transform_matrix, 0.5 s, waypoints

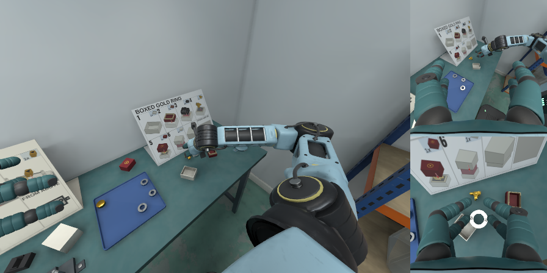R 489 -327 122, 59 -19 -78, -31 -95 -1, 18, tips 19 -19 130, 19 16 129, -19 24 131, -19 -24 131. L 368 57 391, 32 -86 -39, -89 -41 18, 112, tips 19 66 131, 19 -66 131, -19 -66 131, -19 66 131. Base. Camera 117 -59 564, 58 -52 -63, -67 -74 0
right matrix: 0.743 -0.310 0.593 0.489 -0.248 -0.951 -0.187 -0.327 0.622 -0.009 -0.783 0.122; gripper: 0.018; thumb: 0.019 -0.019 0.130; index: 0.019 0.016 0.129; middle: -0.019 0.024 0.131; ring: -0.019 -0.024 0.131
left matrix: 0.313 -0.895 0.319 0.368 -0.297 -0.411 -0.862 0.057 0.902 0.175 -0.394 0.391; gripper: 0.112; thumb: 0.019 0.066 0.131; index: 0.019 -0.066 0.131; middle: -0.019 -0.066 0.131; ring: -0.019 0.066 0.131
base: 0.000 0.000 0.000

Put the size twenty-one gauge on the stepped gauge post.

right matrix: 0.624 -0.609 0.490 0.448 -0.477 -0.793 -0.379 -0.530 0.619 0.003 -0.785 0.152; gripper: 0.019; middle: -0.019 0.017 0.129; ring: -0.019 -0.016 0.129
left matrix: 0.312 -0.894 0.320 0.368 -0.297 -0.412 -0.862 0.057 0.902 0.174 -0.394 0.391
